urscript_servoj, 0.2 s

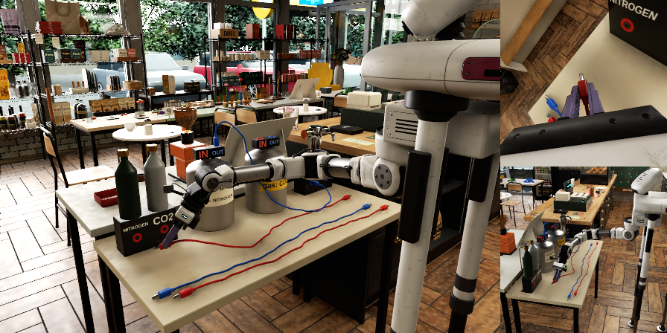R joints 19 78 -90 99 -108 56 30, 727 390 87, 19 57 -80, 80 -57 -21, 16. Torso joints 573. Base. Camera -198 815 614, 75 -60 -29, -63 -78 -1
servoj([0.3373, 1.3668, -1.5661, 1.7286, -1.8770, 0.9742, 0.5314])
rq_move(219)
set_torso([0.573])
set_base([0.000, 0.000, 0.0000])

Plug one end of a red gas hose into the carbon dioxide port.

servoj([0.3245, 1.4009, -1.5942, 1.8050, -2.1074, 1.1007, 0.9514])
rq_move(255)
set_base([0.000, 0.000, -0.0001])
